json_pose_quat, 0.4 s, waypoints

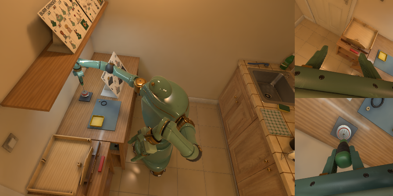R 372 -727 1023, 1 0 -100, 5 100 0, 29. L 532 228 1416, 59 -31 -74, -47 -88 0, 76. Camera 738 479 2195, -46 -44 -77, -75 66 7
{"right": {"position": [0.372, -0.727, 1.023], "rotation": [0.003, 0.023, 1.000, -0.002], "gripper": 0.029}, "left": {"position": [0.532, 0.228, 1.416], "rotation": [0.086, 0.905, -0.228, 0.348], "gripper": 0.076}}

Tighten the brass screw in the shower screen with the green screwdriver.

{"right": {"position": [0.373, -0.728, 1.021], "rotation": [0.003, 0.471, 0.882, -0.001], "gripper": 0.000}, "left": {"position": [0.532, 0.227, 1.416], "rotation": [0.086, 0.905, -0.229, 0.348]}}
